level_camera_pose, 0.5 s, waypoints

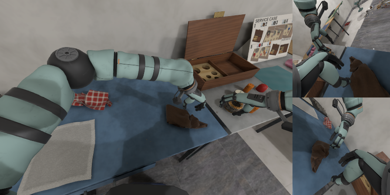R 328 377 248, -13 98 12, -71 -18 68, 40, tips 13 13 104, 18 65 105, 4 65 105. L 190 398 271, -4 100 5, -99 -4 9, 37, tips 12 -15 104, 18 -64 105, 3 -64 105. Base. Head 2 38. Camera 1286, -1 77 64, 100 1 0
R582594312487598512429482568040t500500500i500500500m500500500 L548599318496600505401496509037t500500500i500500500m500500500 B500500500 E500500

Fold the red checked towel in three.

R582594312487598512429483568040m500501500 L527592328506600506411508456037
